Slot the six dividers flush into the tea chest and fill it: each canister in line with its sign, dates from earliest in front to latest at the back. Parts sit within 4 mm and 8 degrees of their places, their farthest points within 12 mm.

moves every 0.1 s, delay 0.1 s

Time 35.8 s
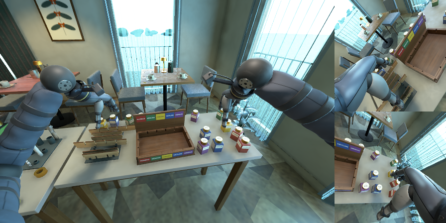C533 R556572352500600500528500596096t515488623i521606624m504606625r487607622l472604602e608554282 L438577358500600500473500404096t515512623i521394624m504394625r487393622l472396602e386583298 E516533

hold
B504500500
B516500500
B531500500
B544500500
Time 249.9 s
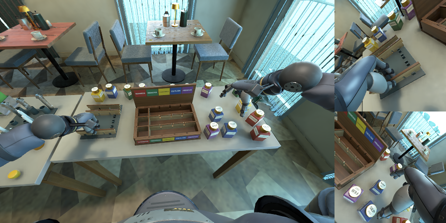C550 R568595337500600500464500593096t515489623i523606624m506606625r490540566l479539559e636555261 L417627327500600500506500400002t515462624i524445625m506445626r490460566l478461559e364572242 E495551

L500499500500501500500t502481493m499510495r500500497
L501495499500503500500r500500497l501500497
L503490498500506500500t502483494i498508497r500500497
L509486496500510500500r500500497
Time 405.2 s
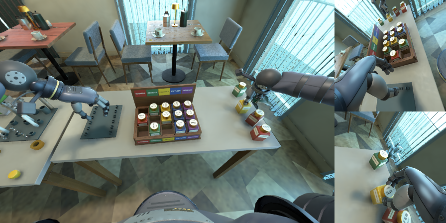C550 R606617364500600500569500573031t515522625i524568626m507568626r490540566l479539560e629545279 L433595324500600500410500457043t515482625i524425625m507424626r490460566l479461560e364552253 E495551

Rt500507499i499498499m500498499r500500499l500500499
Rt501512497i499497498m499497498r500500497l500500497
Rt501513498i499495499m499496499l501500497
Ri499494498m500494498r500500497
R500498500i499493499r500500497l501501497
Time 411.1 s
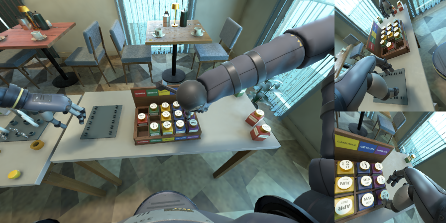C550 R529602331499600501553500585042t515518624i524575626m506575626r490541563l479539557e588519309 L414595315500600500410500457043t515482625i524425625m507424626r490460566l479461560e361552235 E495551

R551500508500495500500r500500502e559519465
R551501509500495500500e560529460
R552502509500495500500e556536454
R553503508500495499500e549540450
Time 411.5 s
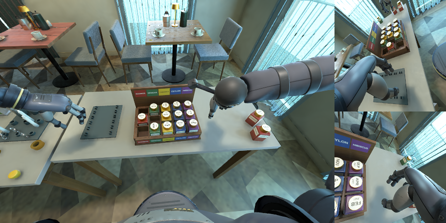C550 R554602335499600500545500589042t515518624i524575626m506575626r490540566l479539559e620531288 L414595316500600500410500457043t515482625i524425625m507424626r490460566l479461560e361552236 E495551

R552504508500495499500e541537448
R552504508500495500500
R552504509501495500500
R552505509501495499500
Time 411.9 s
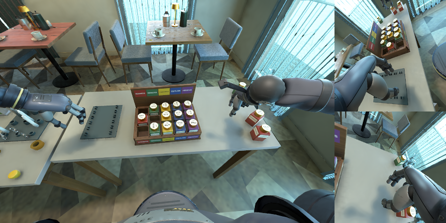C550 R577603338499600500538501592042t515518624i524575626m506575626r490540566l479539559e634545265 L414595316500600500410500457043t515482625i524425625m507424626r490460566l479461560e361552236 E495551

R552506508500495499500
R551507508500495500500
R548507508500494500500
R543507507500494499500
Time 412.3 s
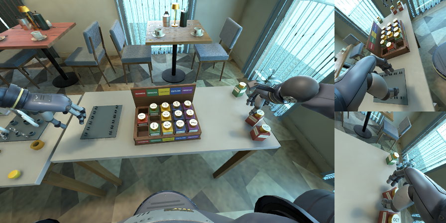C550 R597606341499600500532500595042t515518624i524575626m506575626r490540566l479539559e638552253 L414595316500600500410500457043t515482625i524425625m507424626r490460566l479461560e361552236 E495551

R533508505500494499500
R521507504500494500500
R510503502
hold
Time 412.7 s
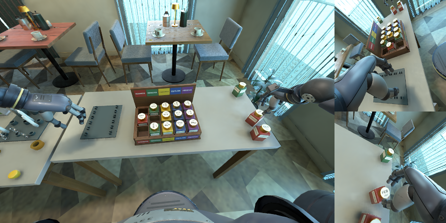C550 R611609343500600499523501597042t515518624i524575626m506575626r490540566l479539559e638556246 L414595316500600500410500457043t515482625i524425625m507424626r490460566l479461560e361552236 E495551

R500500500
hold
R500501500
R499507500
R499514500
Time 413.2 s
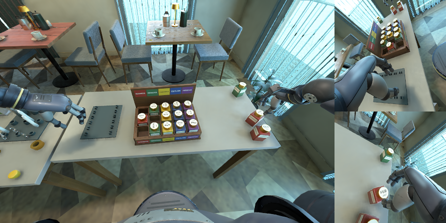C550 R612610344500600500523500597042t515518624i524575626m506575626r490540566l479539559e638556245 L414595316500600500410500457043t515482625i524425625m507424626r490460566l479461560e361552236 E495551

R500517500
R500515500t500504500i500494500m500495500
R500510500t500505500i500493500m500494500
R500505500t500505500i500493500m500494500
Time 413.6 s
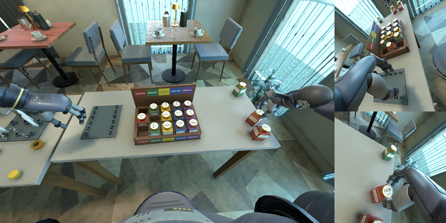C550 R612616344500600500523500597038t515520624i524572626m506573626r490540566l479539559e638555246 L414595316500600500410500457043t515482625i524425625m507424626r490460566l479461560e361552236 E495551

Rt500504500i500493500m500494500
R500501499t500499500i500493500m500494500
Rt500503499i499497499m500498499
Rt501509498i499498498m500498498r500500498l500501498
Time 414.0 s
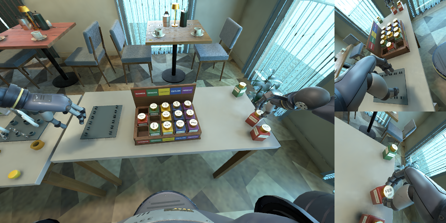C550 R612617344500600500523500597031t515520625i524566626m506567626r490540566l479539559e638555246 L414595316500600500410500457043t515482625i524425625m507424626r490460566l479461560e361552236 E495551

Rt501516497i499497498m500498498r500500497l501500497
Rt501514498l501500497
Rt501512498i499494499m500495499r500500497l501500497
R500499500t501510498r500500497
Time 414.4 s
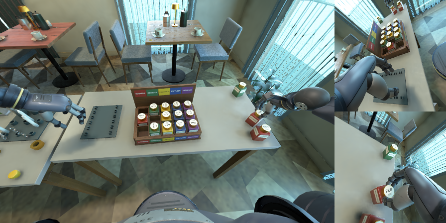C550 R612617344500600500523500597030t515524624i524568625m506569625r490540563l479539557e638555246 L414595316500600500410500457043t515482625i524425625m507424626r490460566l479461560e361552236 E495551

R498491500500501499500l500500498
R495481500500502499500i499493498r500500497l500500498
R485472498501503500500
R473467496501504500500r500501497l500501498
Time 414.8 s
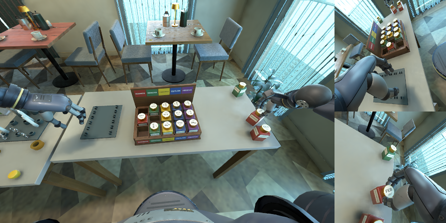C550 R611612343500600500525500597029t515524624i524567625m506568626r491540560l479539554e638555246 L414595315500600500410500457043t515482625i524425625m507424626r490460566l479461560e361552236 E495551

R463468494500505500500
R456473494499505500500
R452478493499505500500t501511498i499494499r499501499l500501499
R450482493500504500500
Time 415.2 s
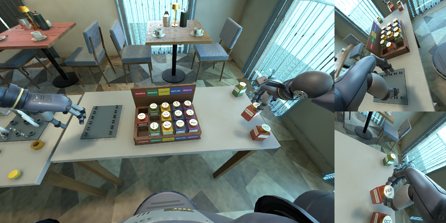C550 R594599341500600500532500595029t515523624i524567625m506568625r491541557l479540552e637550256 L414595316500600500410500457043t515482625i524425625m507424626r490460566l479461560e361552236 E495551

R449486492500504500500e489477539
R448488492500504500500r500501499l500501499e483471544
R448489492500504500500e478470546
R448491492499504501500e472472547
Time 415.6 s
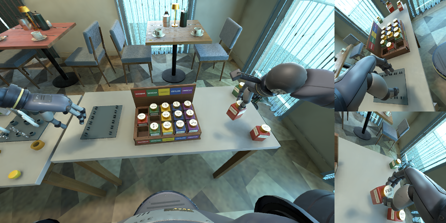C550 R574594338501600501537499593030t515523624i524567626m506568626r490542557l478541551e632542270 L414595316500600500410500457043t515482625i524425625m507424626r490460566l479461560e361552236 E495551

R447493492499504501500
R447494492500504500500
R447494492500504500500
R447495492500503501500
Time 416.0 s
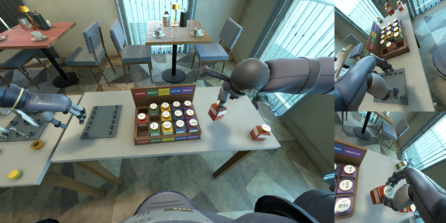C550 R548590334501600500543499590030t515523624i524567626m506568626r490542556l478542551e612528296 L414595316500600500410500457043t515482625i524425625m507424626r490460566l479461560e361552236 E495551

R447496492500503501500e446482536
R448496492499504500500e442483532
R447497492499504500500e441487527
R447499492500504500500e440490522
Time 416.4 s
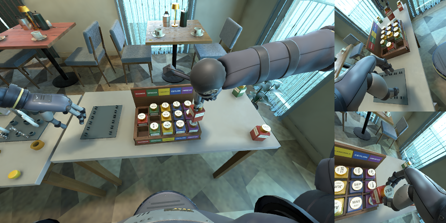C550 R528589332500600500548500588030t515523624i524567626m506568626r490542556l478542551e594523308 L414595316500600500410500457043t515482625i524425625m507424626r490460566l479461560e361552236 E495551

R447499492500504500500e438484513
R447499491500504501500e439485507
R447500491500504501500e441494505
R448501492500504500500
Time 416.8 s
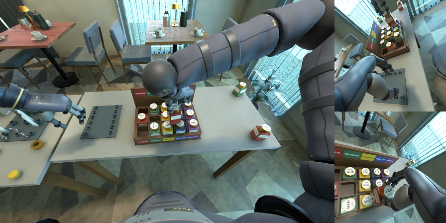C550 R505588328500600500553500585030t515523624i524567626m506568626r490542556l478542551e567517315 L414595315500600500410500457043t515482625i524425625m507424626r490460566l479461560e361552236 E495551

R448502492500505500500
R449503492500505501500e447514500
R457510493500505501500e456529504
R467516495500505501500e466536505
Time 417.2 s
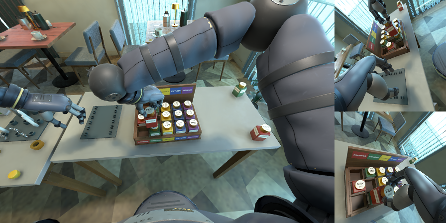C550 R482589325501600500559500581030t515523624i524567626m506568626r490542556l478542551e543520316 L414595316500600500410500457043t515482625i524425625m507424626r490460566l479461560e361552236 E495551

R483520498500504500500e480529504
R495520499
R501512500
R501503500501499501500
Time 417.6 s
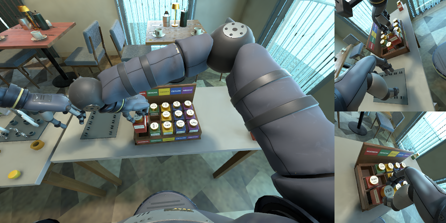C550 R473598323501600499564500577030t515523624i524567626m506568626r490542556l478542551e532532317 L414595315500600500410500457043t515482625i524425625m507424626r490460566l479461560e361552235 E495551

hold
hold
R501508501e500512503
R501516502e500522505
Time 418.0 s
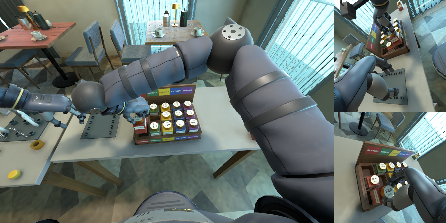C550 R473598324500600500563500577030t515523624i524567626m506568626r490542556l478542551e533532318 L414595316500600500410500457043t515482625i524425625m507424626r490460566l479461560e361552236 E495551

R501518503501500499500e500521504
R500516502e499521503
R499519500e499526503
R500523499e501530503
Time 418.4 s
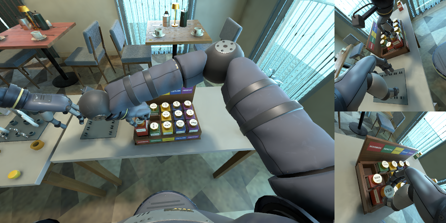C550 R473607325501600501563499577030t515523624i524567626m506568626r490542556l478542551e532544320 L414595315500600500410500457043t515482625i524425625m507424626r490460566l479461560e361552235 E495551

R501521500e502524502
R501515500e501517501
R500508500
R500503499t501509498i500496499m500496498
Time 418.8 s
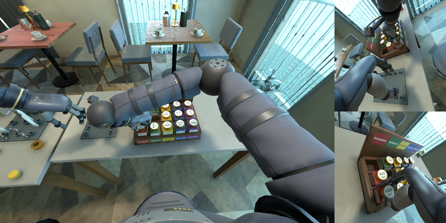C550 R473615324501600501563499577030t515523624i524567626m506568626r490542556l478542551e533552320 L414595315500600500410500457043t515482625i524425625m507424626r490460566l479461560e361552235 E495551

R499501498t500503500i500499500m500499500
R499498498t500499500i500501500m500501500
R500491499t500498500i500502500m500502500
R502481501t500497500i500503500m500503500
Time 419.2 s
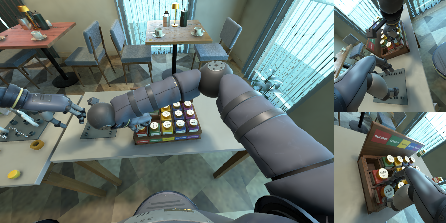C550 R472614324501600501563499577032t515522625i524568626m506569626r490542556l478542551e532552320 L414595316500600500410500457043t515482625i524425625m507424626r490460566l479461560e361552236 E495551

R509471505500499500500t500497500i500503500m500503500
R518465509499498500500i500505500m500504500r500500503l500499503
R527465514500498500500t500498500i500505500m500504500r500499504e533472505
R535470518500498500500r500497504l501498506e538459501
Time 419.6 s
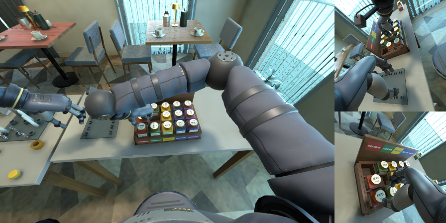C550 R478601327501600501562499579039t515519624i524573626m507573626r490542558l478541552e541542322 L414595316500600500410500457043t515482625i524425625m507424626r490460566l479461560e361552236 E495551

R540476521500498500500r500499505l500499504e541450495
R542480522500498500500r500499505l500500503e543451490
R543484522499498500500r500500504l500500502e544464489
R544488523499498500500e546482491
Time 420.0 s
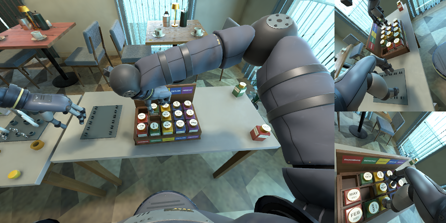C550 R495592336500600501559499581043t515518624i524576626m507576626r490540564l478540557e560523318 L414595316500600500410500457043t515482625i524425625m507424626r490460566l479461560e361552236 E495551

R545491524500498500500r500500502e547495492
R546494525r500500501l501500501e546499490
R546496524500499500500
R545497524500498500500
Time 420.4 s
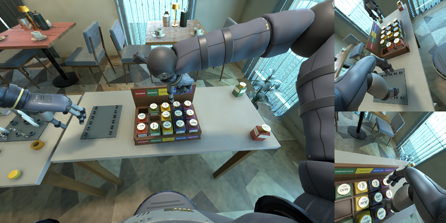C550 R515588346500600500557500582043t515518624i524576626m507576626r490540566l479540559e581522314 L414595315500600500410500457043t515482625i524425625m507424626r490460566l479461560e361552235 E495551

R545498524l500499501
R546500524500499499500
R546501524500498499500
R545502524501498500500
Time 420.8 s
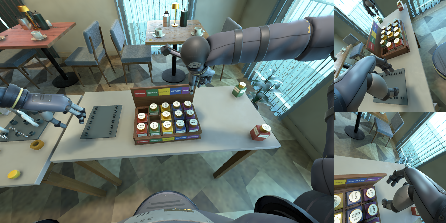C550 R535587357500600500555500583043t515518624i524576626m507576626r490540566l479539560e598525307 L414595316500600500410500457043t515482625i524425625m507424626r490460566l479461560e361552236 E495551

R545503524501498500500
R545504524
R545505524500499500500
R545506524500498500500
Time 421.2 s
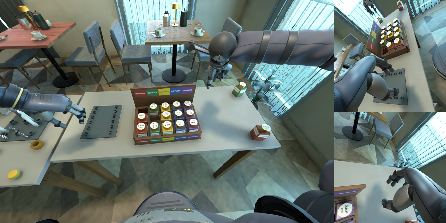C550 R555589367500600500553500585043t515518624i524576626m507576626r490540566l479539560e609530300 L414595316500600500410500457043t515482625i524425625m507424626r490460566l479461560e361552236 E495551

R545507524
R545508524500499500500
R545509523501498500500
R544510523501498500500
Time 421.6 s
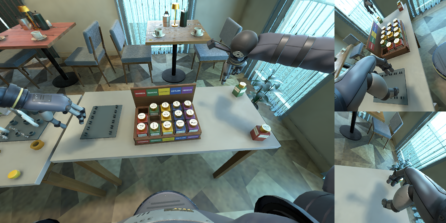C550 R572592376500600500551500586043t515518624i524576626m507576626r490540566l479539560e615534296 L414595316500600500410500457043t515482625i524425625m507424626r490460566l479461560e361552236 E495551

R544512523500498500500
R544512523
R543514523501498500500
R542516523501498500500
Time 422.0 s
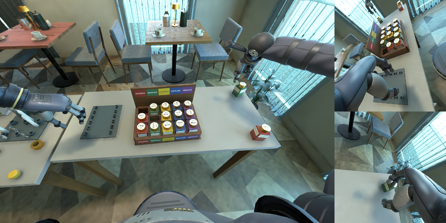C550 R594597387500600500548500588043t515518624i524576626m507576626r490540566l479539560e618540293 L414595316500600500410500457043t515482625i524425625m507424626r490460566l479461560e361552236 E495551

R539519521500498500500e496507506
R534520518501498500500
R523519512501498500500
R512517507
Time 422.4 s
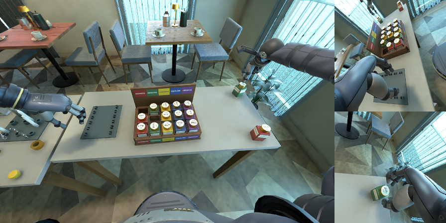C550 R611606396500600500545500589043t515518624i524576626m507576626r490540566l479539560e617544296 L414595316500600500410500457043t515482625i524425625m507424626r490460566l479461560e361552235 E495551

R504509503
R501503501
hold
hold
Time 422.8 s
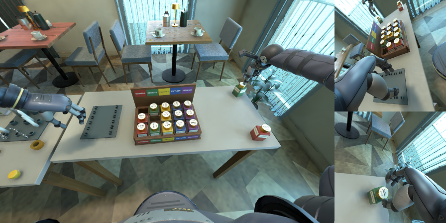C550 R613610397500600500545500589043t515518624i524576626m507576626r490540566l479539560e616545297 L414595315500600500410500457043t515482625i524425625m507424626r490460566l479461560e361552236 E495551

R499507500500499500500
R499514500
R500517499
R500515500t500505500i500494500m500495500
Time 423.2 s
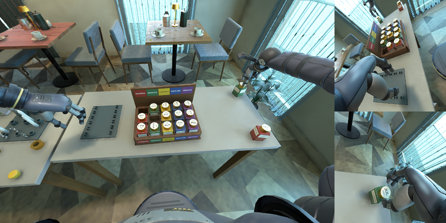C550 R613613397500600500544500590043t515518624i524576626m507576626r490540566l479539560e616546297 L414595316500600500410500457043t515482625i524425625m507424626r490460566l479461560e361552236 E495551

R500510500i500493500m500494500
R500506500t500505500i500493500m500494500
Rt500504500i499493500m500494500
Rt500499500i499498500m500494500
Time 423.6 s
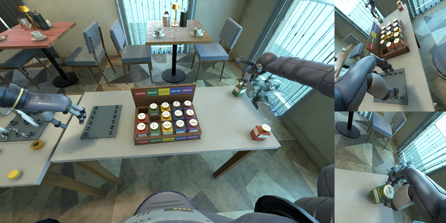C550 R613617397500600500544500590032t515522625i524568626m507569626r490540566l479539560e616548298 L414595316500600500410500457043t515482625i524425625m507424626r490460566l479461560e361552236 E495551

Rt500503499i499497499m500498499
Rt501509498i500496498m500498498r500500498l500501499
Rt501514497i500495498m500497498r500500497l501500497
Ri499494498l501501497
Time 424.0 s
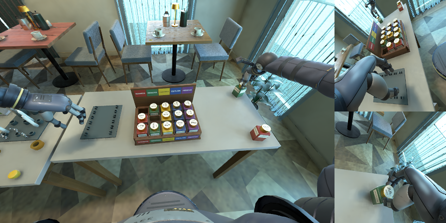C550 R613617397500600500544500590030t515523624i524567625m507568625r490540564l479539558e616548298 L414595315500600500410500457043t515482625i524425625m507424626r490460566l479461560e361552236 E495551

Rm499495499r500500497
R499498499r500500497l501500497
R498491497m500495498l500500498
R495482494500501500500r500500497l500500498
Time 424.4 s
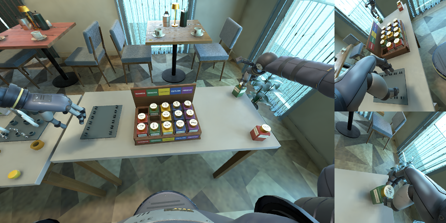C550 R612616396500600500544500590030t515523624i523567625m506568625r490540561l479539555e616548297 L414595315500600500410500457043t515482625i524425625m507424626r490460566l479461560e361552235 E495551

R486475485500502500500r500500497l500500498
R477472477500502500500
R469473471500502500500i500494499r500501498l500501498
R465477468500503500500
